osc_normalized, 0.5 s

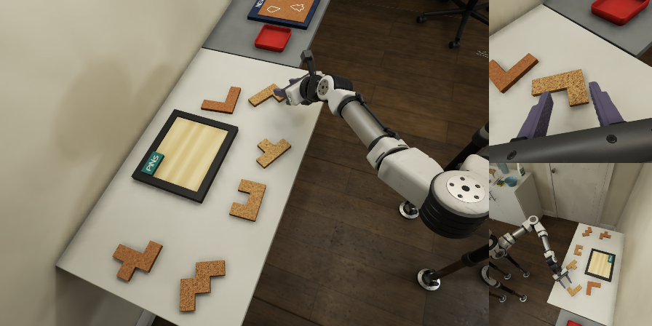R 762 -242 874, 47 -65 -60, -81 -59 -1, 50. Base. Camera 820 435 1589, 8 -50 -86, -100 0 -9

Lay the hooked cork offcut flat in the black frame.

[0.075, -0.154, -0.266, -0.007, 0.001, -0.002, 0.09, 0.000, 0.000, 0.000]
